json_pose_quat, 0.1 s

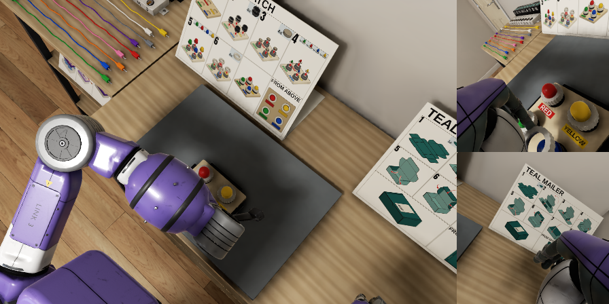R 500 -180 269, 0 0 -100, 100 0 0, 96, tips 15 -12 123, 21 106 124, 4 106 125, -13 107 122. L 471 160 105, 0 0 -100, -17 -98 0, 25, tips 15 -18 124, 15 -71 126, 6 -44 63, -10 -42 56. Base. Camera 350 -79 987, 26 33 -91, 77 -63 0
{"right": {"position": [0.500, -0.180, 0.269], "rotation": [0.000, 0.707, 0.707, 0.000], "gripper": 0.096, "thumb": [0.015, -0.012, 0.123], "index": [0.021, 0.106, 0.124], "middle": [0.004, 0.106, 0.125], "ring": [-0.013, 0.107, 0.122]}, "left": {"position": [0.471, 0.160, 0.105], "rotation": [0.001, -0.996, 0.087, 0.000], "gripper": 0.025, "thumb": [0.015, -0.018, 0.124], "index": [0.015, -0.071, 0.126], "middle": [0.006, -0.044, 0.063], "ring": [-0.010, -0.042, 0.056]}, "base": [0.000, 0.000, 0.000]}

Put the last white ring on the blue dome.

{"left": {"position": [0.472, 0.161, 0.102], "gripper": 0.009, "thumb": [0.016, -0.031, 0.122], "index": [0.016, -0.059, 0.123]}}
